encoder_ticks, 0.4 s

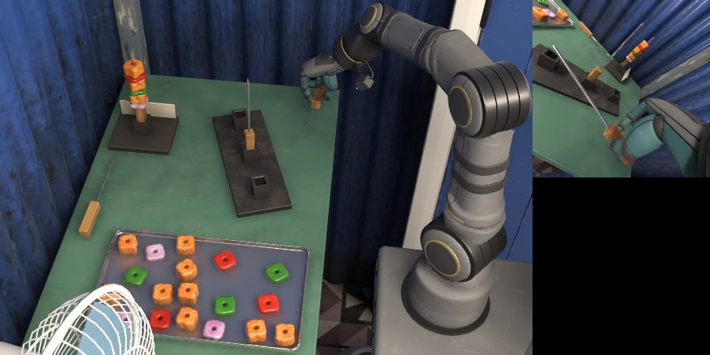R joints 39 0 -23 113 38 47 -76, 317 -313 876, -1 -6 -100, 99 -16 0, 5, tips 13 26 104, 13 49 106, 5 37 55. Torso joints 369. Base. Camera 260 753 1814, 10 -67 -74, -99 -14 0
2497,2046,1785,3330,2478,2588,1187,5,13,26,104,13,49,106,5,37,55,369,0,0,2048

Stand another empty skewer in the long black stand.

2516,2071,1762,3139,2475,2797,1470,0,15,51,94,18,23,93,5,38,53,369,0,0,2048
